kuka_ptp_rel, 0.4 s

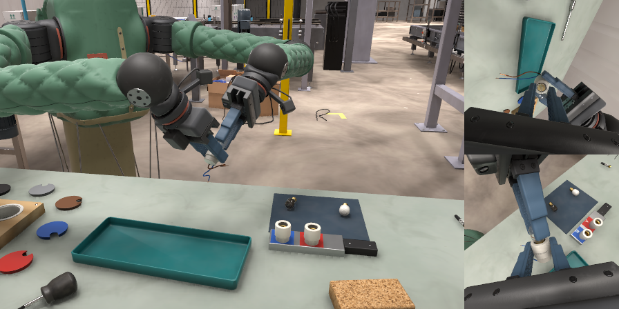R joints 84 34 -80 80 -67 70 -63, 925 -63 1012, -2 63 -78, 97 20 13, 29. L joints 83 33 -79 90 -80 47 -96, 917 -37 1035, 25 -74 -62, 45 -48 75, 21. Torso joints 622. Camera 1509 -431 1292, -76 53 -38, 58 82 -1

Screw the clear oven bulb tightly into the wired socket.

R: PTP_REL {A1 -0.20, A2 0.01, A3 -0.06, A4 0.01, A5 -0.09, A6 -0.17, A7 -0.11}
R: GRIP(0.5)
L: PTP_REL {A1 -2.20, A2 -0.46, A3 2.91, A4 -0.07, A5 -2.17, A6 1.85, A7 -44.62}
L: GRIP(11.8)
SET_torso({t1 3.4})
